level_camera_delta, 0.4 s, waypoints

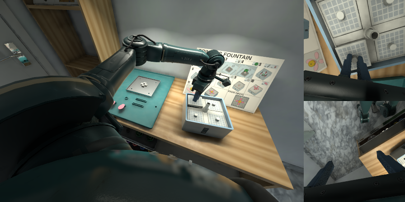R 396 161 -90, 0 100 0, -73 0 69, 110. L 238 379 392, 0 100 0, -69 0 -73, 15. Base. Head 43 46. Camera 481, 0 71 70, 100 0 0

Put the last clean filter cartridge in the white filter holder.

L500510500499501501485 B500500500
